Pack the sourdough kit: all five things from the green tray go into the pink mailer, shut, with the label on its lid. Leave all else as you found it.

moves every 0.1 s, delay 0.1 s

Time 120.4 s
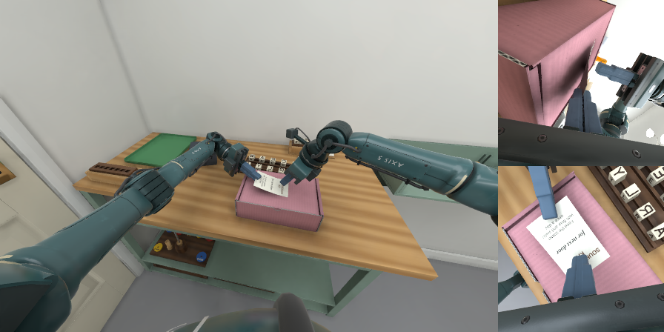C536 R526592352463588529562500579000e601547285 L507593356574530439533406492000e443568318

R498503500
hold
hold
R500500500
R500502500
R500504500
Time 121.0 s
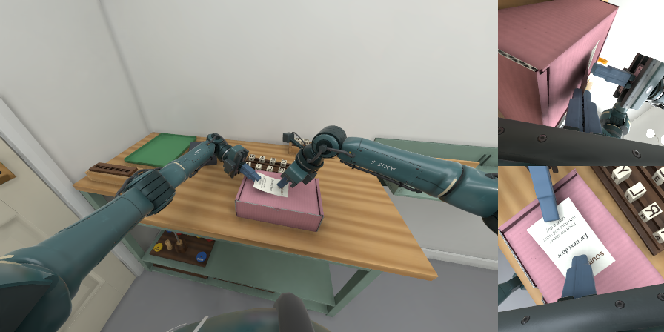C536 R525595352463588529562500579000e600548285 L507594356574531439533406492000e443568318

R500505501
R499505501
R499505500
R500505500
R500507500
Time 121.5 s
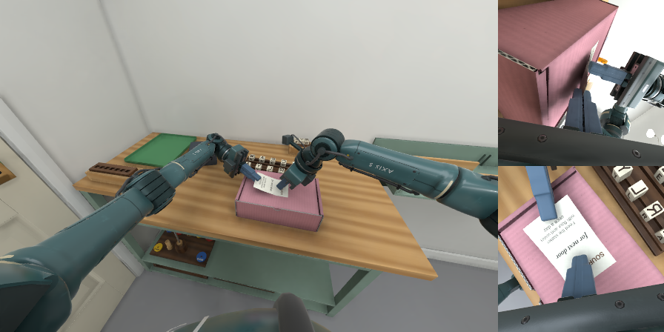C536 R525597353463588529562499579000e600549285 L507594356574531440533406492000e443568319

R500500500
hold
hold
hold
hold
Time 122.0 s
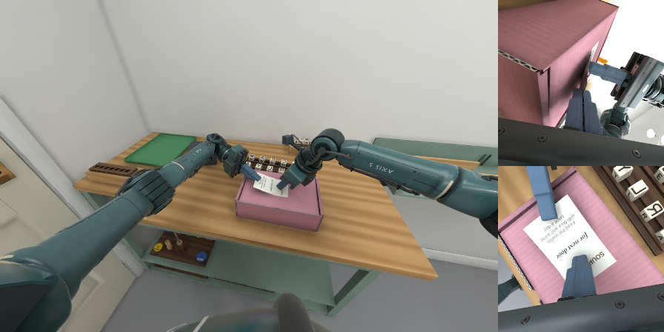C536 R525597353463588529562500579000e600549285 L507594356574531440533406492000e443568318

hold
R500503500
R499506500
R499507500499500500500
L500500500500500500513
